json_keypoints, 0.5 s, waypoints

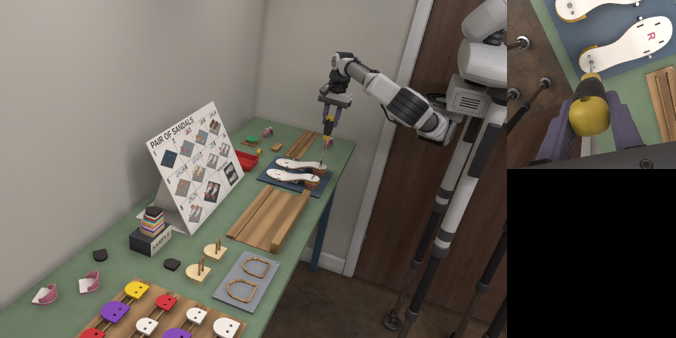R 599 42 228, 1 0 -100, 99 -14 1, 31. Base. Camera 373 1486 761, 29 -83 -47, -92 -38 11
{"arm": {"points": [598.6, 42.2, 347.8, 574.1, 45.8, 227.6, 624.5, 38.5, 227.9]}, "base": [0.0, 0.0, 0.000]}

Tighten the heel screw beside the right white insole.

{"arm": {"points": [598.5, 43.5, 340.8, 586.7, 60.2, 220.7, 610.5, 26.1, 220.9]}}
